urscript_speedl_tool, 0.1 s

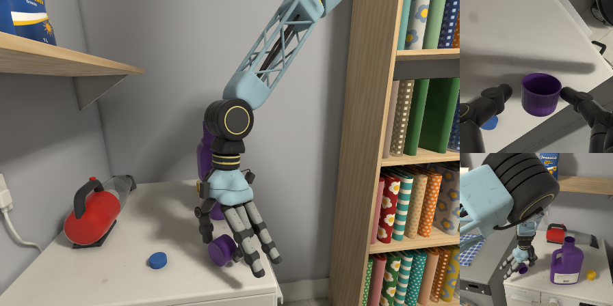R -33 345 471, -9 99 -11, 72 -1 -69, 70, tips 0 -48 176, 30 122 159, 0 46 178, -30 124 157. Camera 387, -1 28 96, 100 4 0

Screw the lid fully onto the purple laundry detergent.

speedl(in_tool([-0.019, -0.001, 0.000, 0.00, 1.00, 0.00]), a=5)
rq_move(138)
set_thumb([0.000, 0.000, 0.000])
set_index([0.000, 0.000, 0.000])
set_middle([0.000, 0.000, 0.000])
set_ring([0.000, 0.000, 0.000])
